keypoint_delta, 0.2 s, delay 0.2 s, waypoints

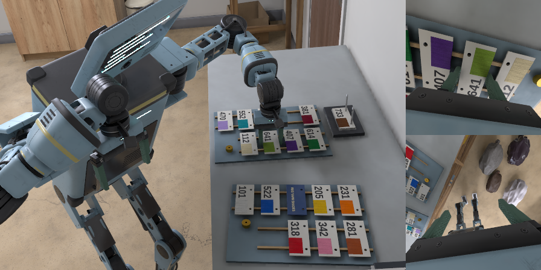R -244 725 861, 0 100 0, -72 0 -70, 110. L 145 1066 1374, 1 100 0, -100 1 0, 56. Base. Camera 1088, -5 59 80, 100 9 0

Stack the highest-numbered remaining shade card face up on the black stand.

R500499501 L502485499506500502491500502 B500500499
